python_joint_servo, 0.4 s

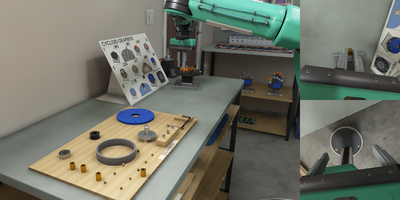R joints 142 42 -100 125 -44 89 -100, 347 -139 377, 0 1 -100, 0 -100 -1, 110. L joints 105 21 -108 87 -75 79 -19, 630 65 142, 0 1 -100, 99 15 0, 12. Torso joints 618. Base. Camera -23 1126 403, 59 -74 -33, -78 -62 0
right.servo_j([2.484, 0.731, -1.743, 2.185, -0.765, 1.561, -1.748])
right.gripper.move(0.110)
left.servo_j([1.830, 0.371, -1.882, 1.518, -1.316, 1.380, -0.339])
left.gripper.move(0.012)
torso.move(0.618)
base.move(0.000, 0.000, 0.000)

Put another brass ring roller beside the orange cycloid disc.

left.servo_j([1.803, 0.150, -1.837, 1.342, -1.294, 1.406, -0.286])
left.gripper.move(0.000)
